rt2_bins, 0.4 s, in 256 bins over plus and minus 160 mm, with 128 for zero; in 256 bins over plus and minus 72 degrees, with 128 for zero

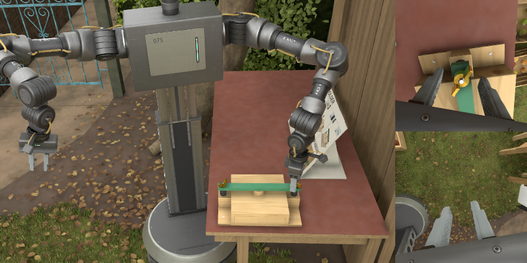R 418 -516 1133, 1 -26 -96, 2 -96 26, 31. L 482 365 923, 0 0 -100, 82 -57 0, 56. Base. Camera 1477 -125 1968, -80 11 -59, 17 98 -5

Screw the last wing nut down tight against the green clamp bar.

0 128 128 128 128 128 128 184 128 128 128 128 128 150 126 128 128 128
